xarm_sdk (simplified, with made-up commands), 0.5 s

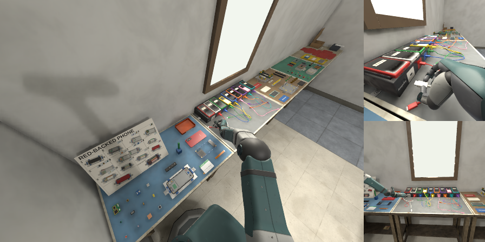R 598 561 40, 0 71 -71, 100 2 2, 5, tips 15 33 107, 18 60 107, 6 45 62. Base. Head 52 50. Camera -12 234 825, 40 51 -77, 79 -62 0
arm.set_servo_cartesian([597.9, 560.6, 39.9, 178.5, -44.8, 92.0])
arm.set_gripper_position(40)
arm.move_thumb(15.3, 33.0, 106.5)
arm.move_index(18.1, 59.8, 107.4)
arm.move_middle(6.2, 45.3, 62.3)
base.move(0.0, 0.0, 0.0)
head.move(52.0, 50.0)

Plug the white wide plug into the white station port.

arm.set_servo_cartesian([639.5, 577.1, 23.5, 178.0, -49.9, 88.9])
arm.set_gripper_position(0)
arm.move_thumb(17.3, 45.0, 99.5)
arm.move_index(21.2, 46.8, 99.4)
arm.move_middle(6.3, 45.3, 62.4)
